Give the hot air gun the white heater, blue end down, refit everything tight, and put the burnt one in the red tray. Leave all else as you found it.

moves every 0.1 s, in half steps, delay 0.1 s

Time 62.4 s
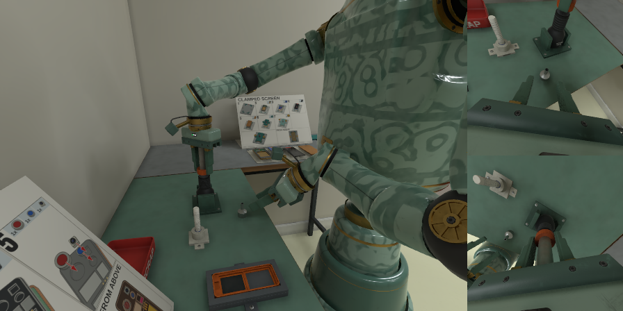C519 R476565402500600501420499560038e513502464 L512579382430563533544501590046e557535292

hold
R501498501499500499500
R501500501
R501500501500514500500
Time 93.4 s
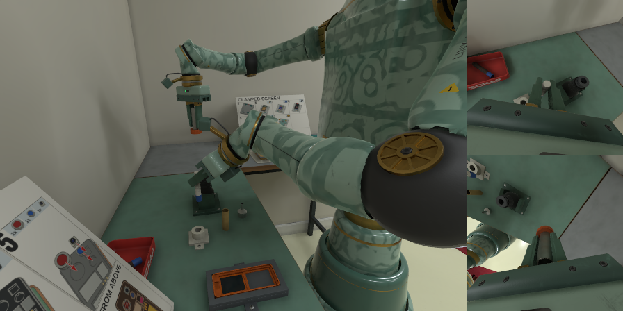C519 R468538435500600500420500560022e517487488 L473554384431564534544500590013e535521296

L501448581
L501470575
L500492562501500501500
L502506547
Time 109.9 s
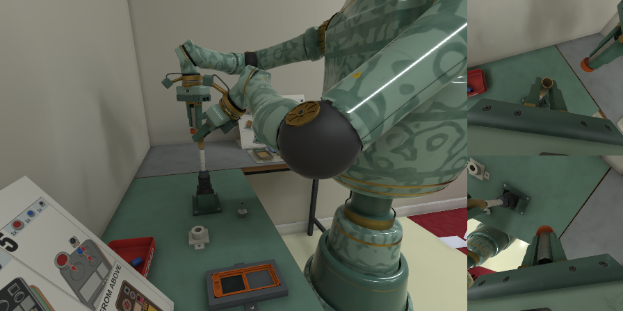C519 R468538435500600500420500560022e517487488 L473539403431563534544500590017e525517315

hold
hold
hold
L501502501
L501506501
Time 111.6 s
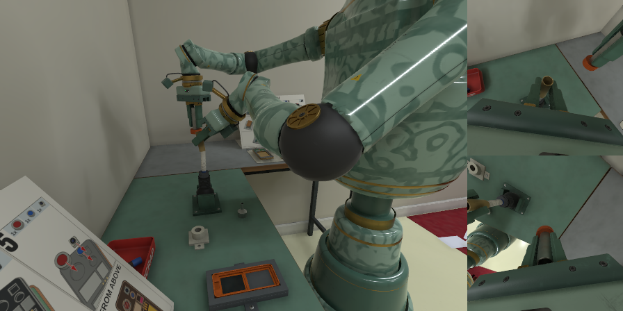C519 R468538435500600500420500560022e517488488 L473541404431563534544500590017e525518315

hold
hold
hold
L503496500500500503500
L503492500501500504500
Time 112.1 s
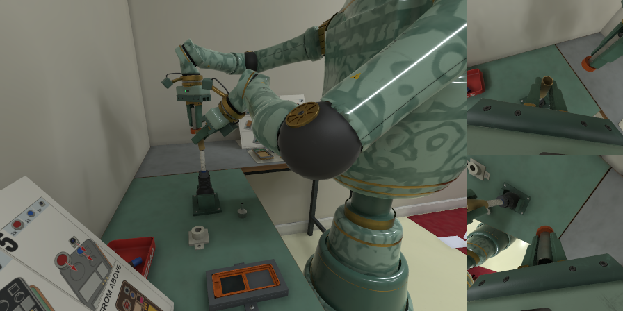C519 R468538435500600500420500560022e518487488 L473540404430563534544500590017e525518315

L503490497503500506500
L501490499503500506500
hold
hold
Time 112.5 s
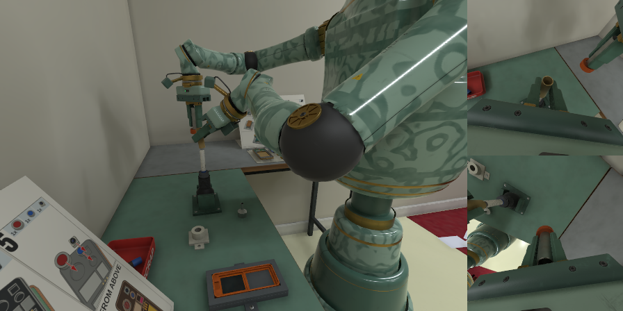C519 R468538435500600500420500560022e518487488 L473539403428560535544500590017e525518314

hold
L501504499
L504508499
L504514499
L503516500
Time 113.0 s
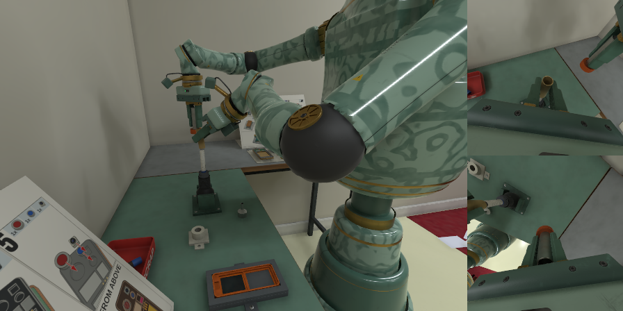C519 R468538435500600500420500560022e518487488 L474540403428560535544501590017e526519314

L501516499
L501514499500500500500
hold
hold
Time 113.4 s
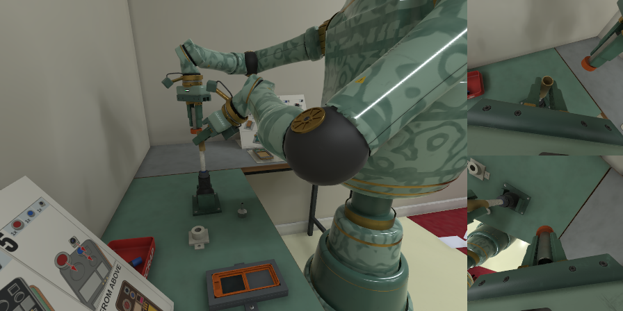C519 R468538435500600500420500560022e518487488 L474541403427558536544500590018e526519313

hold
L501508499
L501502499
L500496500e503504506
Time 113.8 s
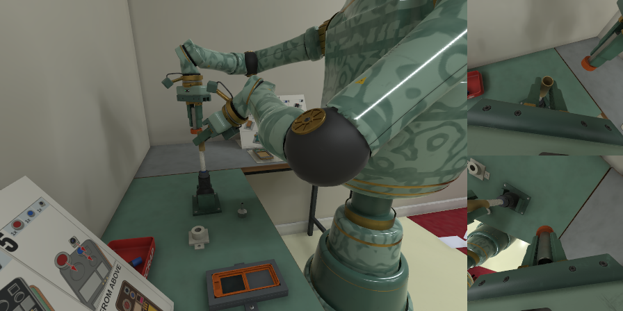C519 R468538435500600500420500560022e517488488 L474541403427559535544500590017e526519313

L500492500e503504506
L501492501e500500503
hold
hold
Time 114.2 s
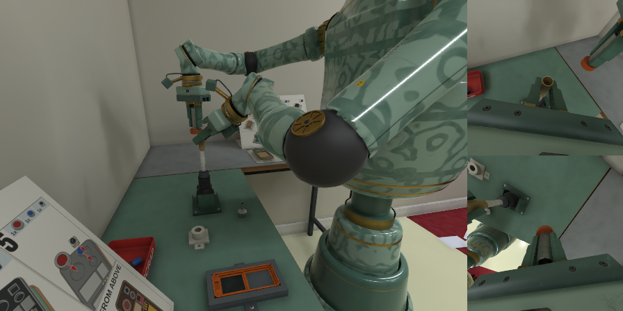C519 R468538435500600500420500560022e517487488 L474540403428560535544500590017e526520314

hold
hold
L501496499501500504500
L504494499502500509500
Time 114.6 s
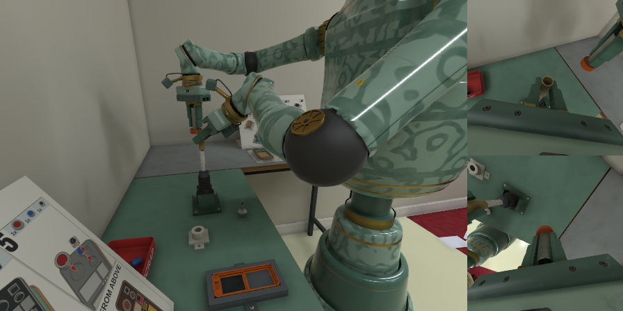C519 R468538435500600500420500560022e518487488 L474540403427558535544501590017e527520314

hold
hold
hold
L497502500
L494506500
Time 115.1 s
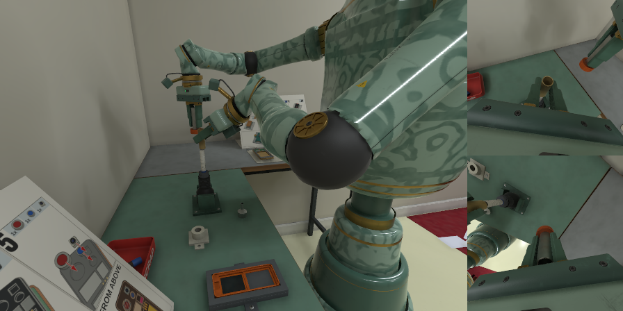C519 R468538435500600500420500560022e518487488 L474540403426557536544501590017e527520313

L496510501
L499514501
L500512500
L501514499500500500500
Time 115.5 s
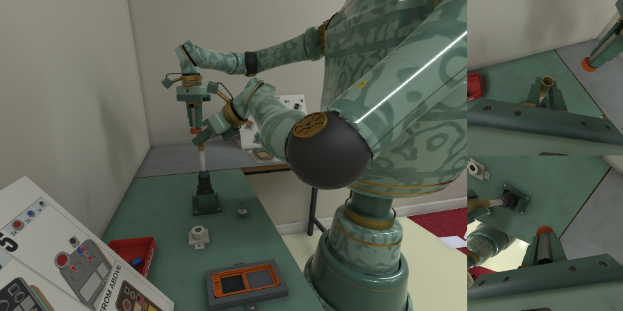C519 R468538435500600500420500560022e518487488 L473541404425556536544501590017e527520313

hold
hold
hold
L500512497
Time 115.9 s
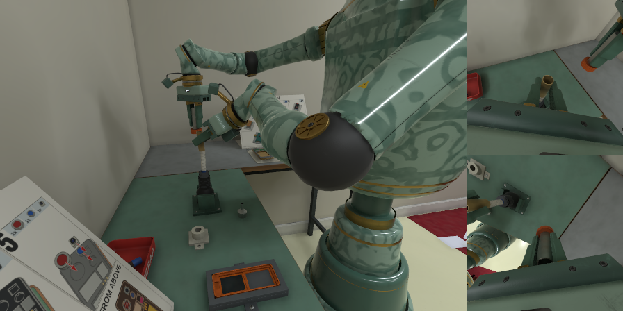C519 R468538435500600500420500560022e518487488 L473542404425555536544501590017e527521313

L500510497
L500506497
L499502499
L499496499
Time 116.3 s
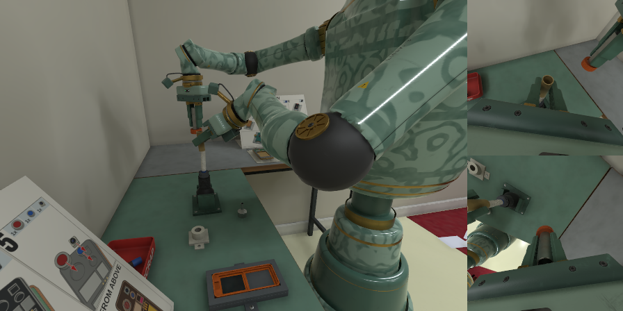C519 R468538435500600500420500560022e518487488 L473542403425556536544501590017e527521313

L500492500
hold
hold
L501498499
